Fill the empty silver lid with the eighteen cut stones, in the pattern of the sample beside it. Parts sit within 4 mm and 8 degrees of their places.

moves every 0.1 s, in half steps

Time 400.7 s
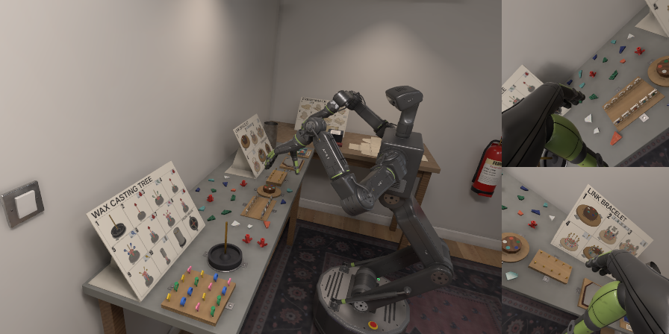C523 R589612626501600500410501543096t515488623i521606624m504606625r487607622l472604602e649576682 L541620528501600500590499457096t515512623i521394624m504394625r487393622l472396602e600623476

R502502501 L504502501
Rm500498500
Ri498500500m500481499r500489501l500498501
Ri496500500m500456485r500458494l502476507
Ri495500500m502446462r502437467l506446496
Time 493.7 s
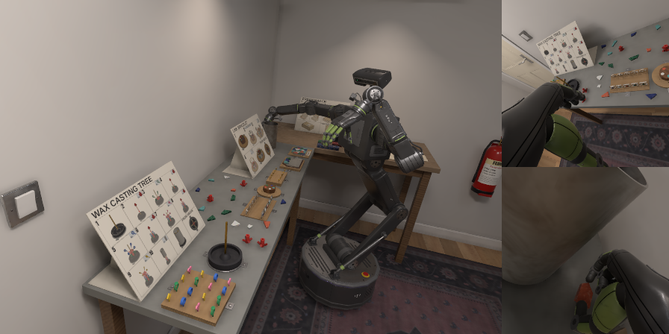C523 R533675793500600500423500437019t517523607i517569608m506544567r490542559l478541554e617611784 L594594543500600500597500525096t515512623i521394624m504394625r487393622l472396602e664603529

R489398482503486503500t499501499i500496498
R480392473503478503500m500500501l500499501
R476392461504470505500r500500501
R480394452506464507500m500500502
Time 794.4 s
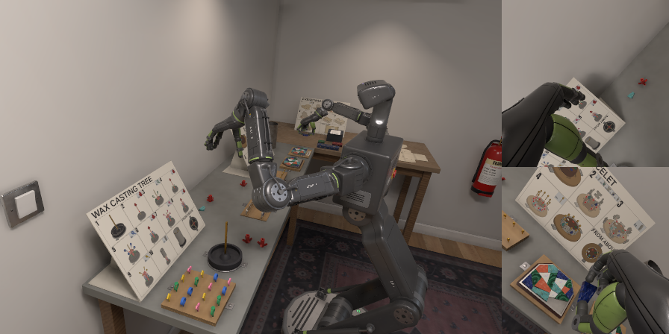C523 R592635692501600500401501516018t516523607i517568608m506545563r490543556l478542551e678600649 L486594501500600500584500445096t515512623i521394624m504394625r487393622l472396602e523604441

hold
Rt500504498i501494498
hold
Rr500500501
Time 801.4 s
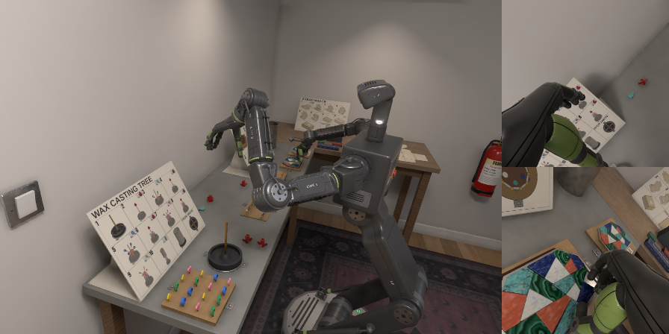C523 R589678694500600500494500600021t517522606i517572607m506544574r490540565l479539559e662607653 L486594501500600500584500445096t515512623i521394624m504394625r487393622l472396602e523604441

R501470498501494498500r500500501
R505452490502486493500t500501499i500498499
R511444480501480489500t500507498i501492497m500500498r500500498l500501498
R521462463501476487500t499500500i500498500m500499500r500499500l500501500
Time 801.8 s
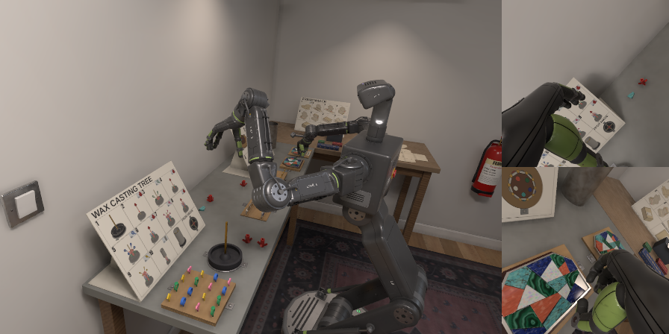C523 R590668692505600501484500599013t517527605i518566606m506544574r490541565l479539559e666604652 L486594501500600500584500445096t515512623i521394624m504394625r487393622l472396602e523604441

R529486448501478489500t500506498i501493498m500500498r500500498l500501499
R526500453502484491500t500497501i499504502m500500501r500500501l500500501
R517502466502488493500
R510504483
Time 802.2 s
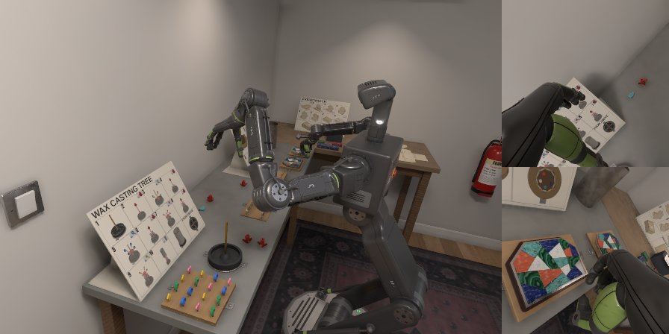C523 R595666683511599504471500596012t517527606i517566607m506543574r490540565l478539559e673604651 L486594501500600500584500445096t515512623i521394624m504394625r487393622l472396602e523604441

hold
hold
hold
hold
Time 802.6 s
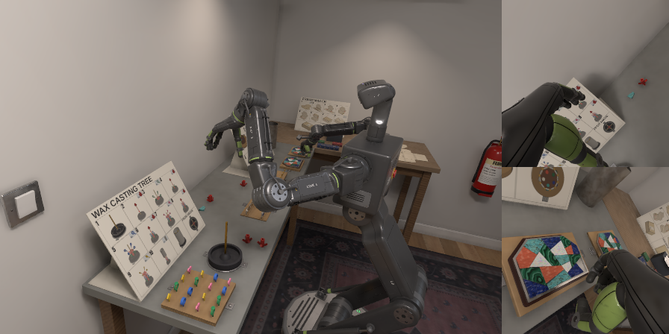C523 R595666683512599503470500596014t517526606i517568608m506544574r490540566l478539559e673604650 L486594501500600500584500445096t515512623i521394624m504394625r487393622l472396602e523604441

B500504506
B501510516
B502517528
B503523539
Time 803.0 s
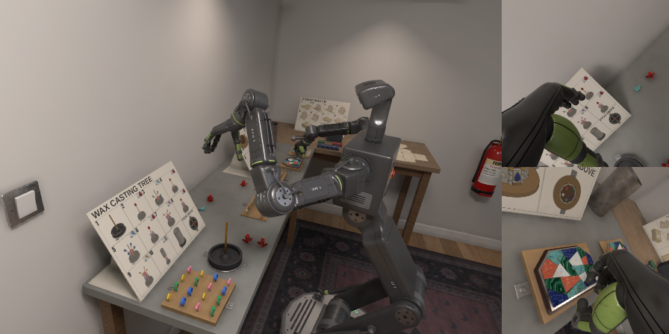C523 R582667677511599504465500593014t517526606i517568608m506544574r490540566l478539559e664604649 L484594488500600500587500451096t515512623i521394624m504394625r487393622l472396602e524604433

B503530548
B503536556
B503540563
B503543570
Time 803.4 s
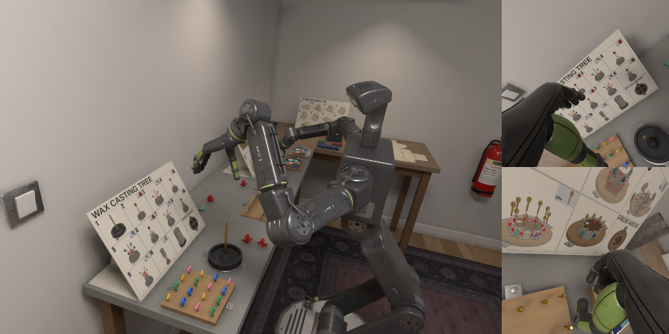C523 R546665651510599506448500586014t517526606i517568608m506544574r490540566l478539559e634604641 L484594448500600500595501467096t515512623i521394624m504394625r487393622l472396602e532604404

B502546575
B503546576
B504546576
B504545575
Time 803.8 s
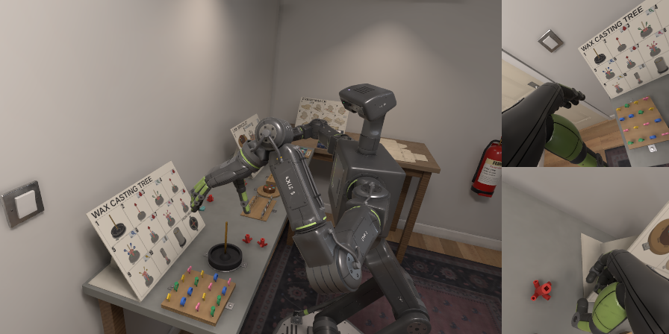C523 R506667612509599508430501571014t517526606i517568608m506544574r490540566l478539559e594604622 L492594401500600500600500490096t515512623i521394624m504394625r487393622l472396602e550604368

B503544572
R506498500 B502541567
B502537561
B503532553
